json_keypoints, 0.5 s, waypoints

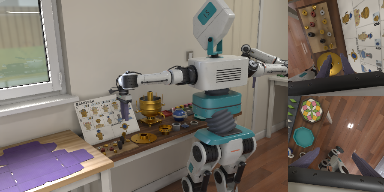R 220 -360 299, 0 0 -100, -85 -53 0, 128. L 330 507 151, 0 0 -100, 98 20 0, 34. Base. Camera -1276 957 730, 91 -33 -25, -35 -93 -4
{"right": {"points": [220.2, -360.2, 418.6, 283.2, -320.6, 298.9, 157.6, -398.9, 298.3]}, "left": {"points": [330.2, 506.6, 271.4, 356.9, 512.1, 151.5, 303.7, 501.2, 151.4]}, "base": [0.0, 0.0, 0.000]}

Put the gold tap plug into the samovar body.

{"right": {"points": [220.0, -359.9, 418.5, 283.1, -320.3, 298.8, 157.5, -398.7, 298.2]}, "left": {"points": [301.5, 529.7, 224.9, 327.7, 535.9, 104.9, 275.0, 522.9, 105.0]}}
